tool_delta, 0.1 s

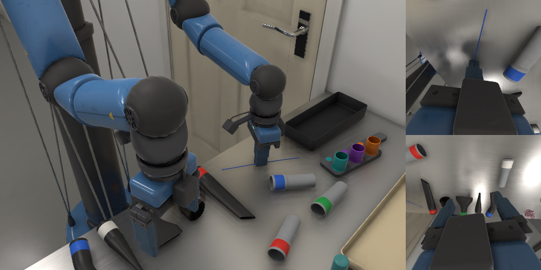R -63 496 400, 0 100 0, -57 0 -82, 94. L 128 659 726, 0 100 1, 21 1 -98, 0. Base. Camera 672, -1 62 78, 100 2 0

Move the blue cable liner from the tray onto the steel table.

R500500500 L500500500500500500515
